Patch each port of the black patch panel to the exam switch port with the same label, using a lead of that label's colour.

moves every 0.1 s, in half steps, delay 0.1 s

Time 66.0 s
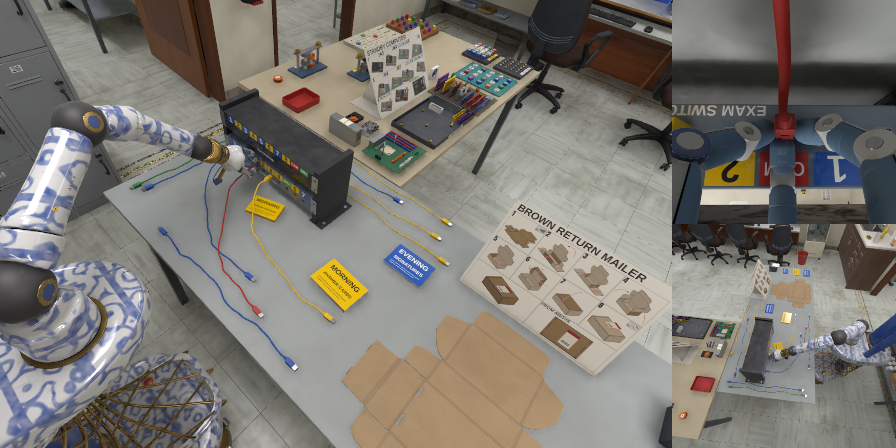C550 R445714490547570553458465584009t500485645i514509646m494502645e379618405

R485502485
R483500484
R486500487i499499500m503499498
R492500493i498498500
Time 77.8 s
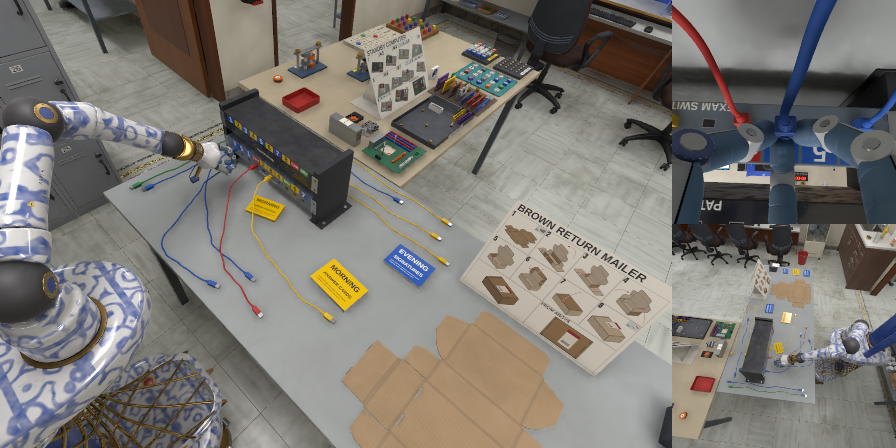C550 R429711489551568552458467584006t500487645i512508645m495502645e359616403

R524514524t501516491i485485488m511492492
R513506516t501516491i484485488
Rt501514492i487486490m508494494
Rt501511494i490488493m504496497
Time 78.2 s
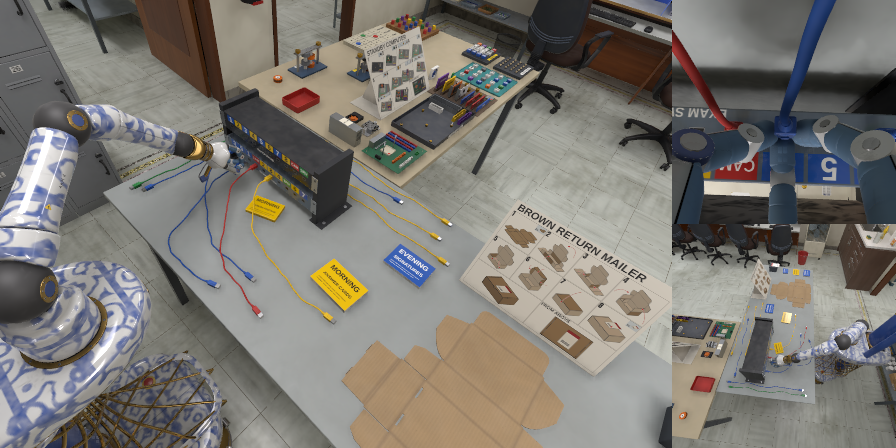C550 R434714493552568552458467585005t500487645i512508645m496501645e370619406

Rt501512494
Rt501512493i490488492
Rt501512494m504496497
R501498502
R505498504503500501500
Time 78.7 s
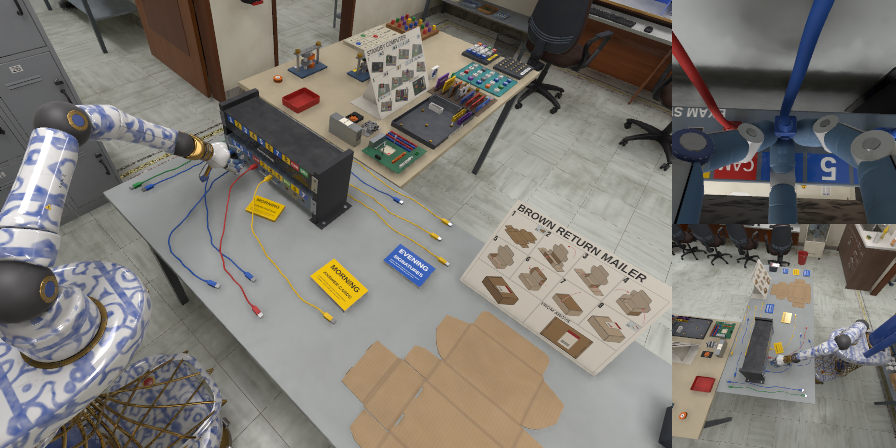C550 R434714493551568552458467584006t500487645i512508645m495502646e370619406

R511500508
R513500511503498501500
R515500512504498503500
R513500511t501513493
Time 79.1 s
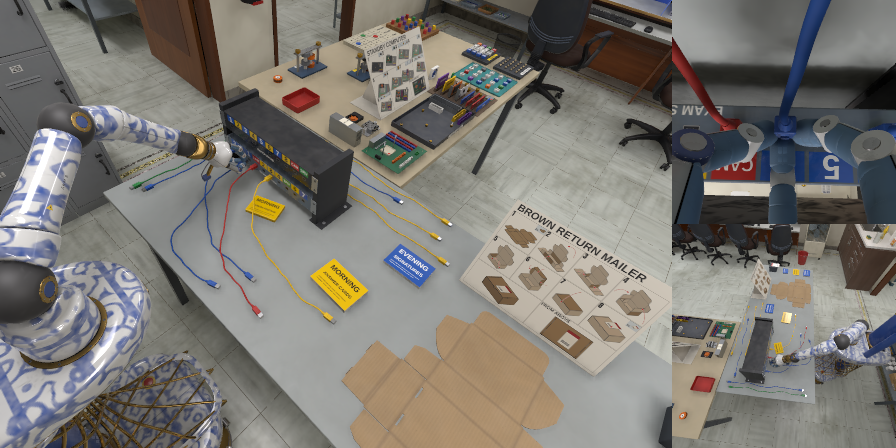C550 R435714495551567554458465584006t500487645i512508645m495502646e372621406

R511500512
R509500509
R508500507t501514492i488486490m505495496
Rt501515491i486485489m507494495
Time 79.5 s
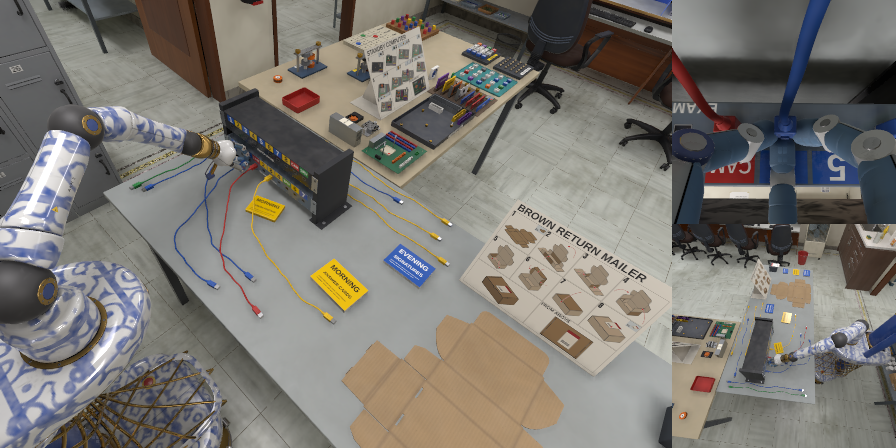C550 R438714497550567555458464583006t500487645i513508645m496501645e376621407

R505500504t501517490i484484487m509493494
Rt501516491
Rt501515492m508494495
Rt501512494i487489491m506495496
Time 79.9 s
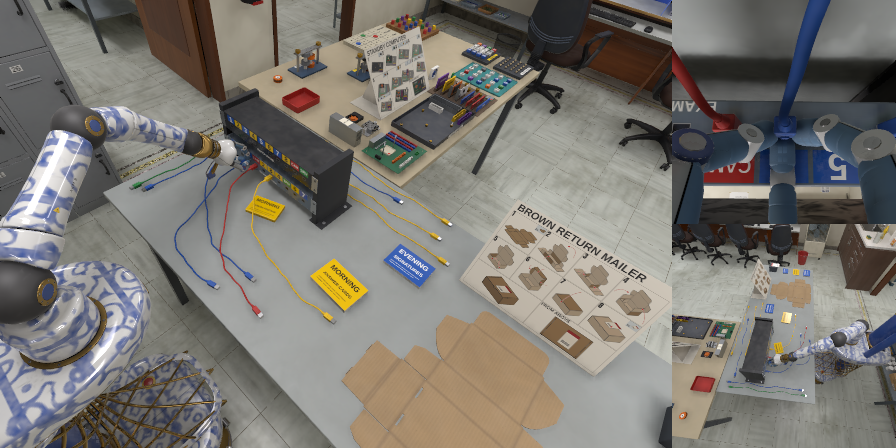C550 R438714497550567555458464583005t500487644i513507645m496501645e377621407

R502502499t500504498i495496498m502498499
R498502496t500499500i501500500m499500500
R498502496t500499500i501500500m499501500
R495500496t500499500i502500500m498501500
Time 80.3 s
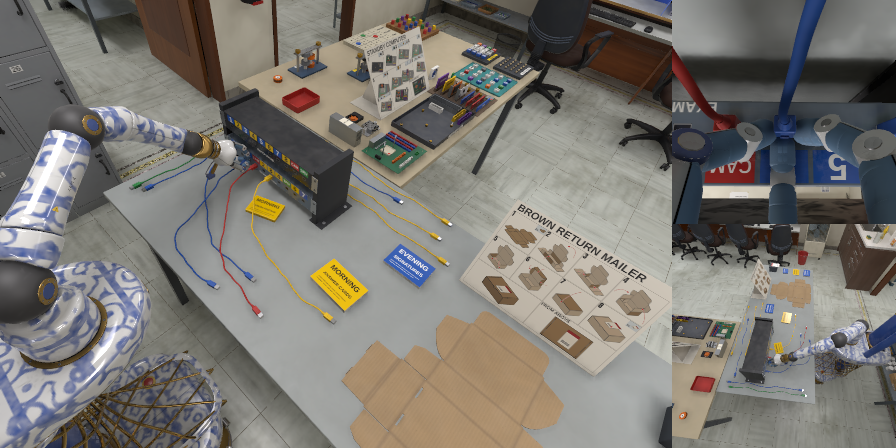C550 R438714497550567555457464583008t500485645i514508645m495502646e376621407

R490500489t500499499
R485500485i501500499m499500499
R483502484
R485502488
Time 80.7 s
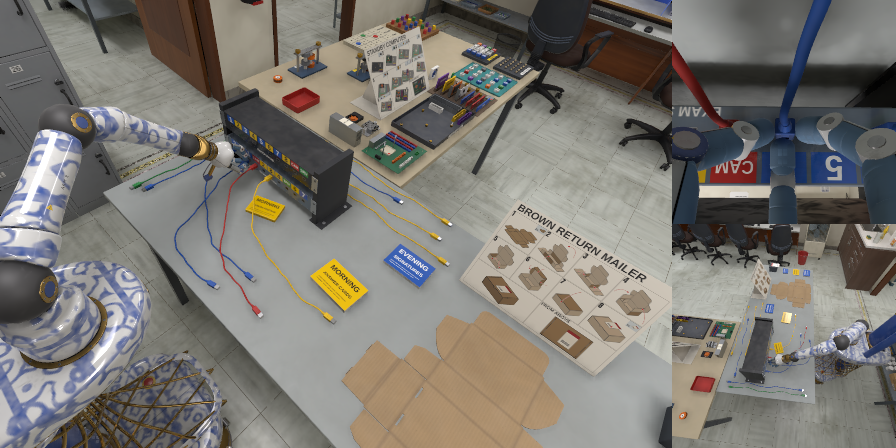C550 R435714495550567555457464583011t500484644i515509645m494502645e371621407

R492500493i499499500
Rt500501501m498502501
Rt500500501i499499501m493504501
Rt500499502i500500502m491506502
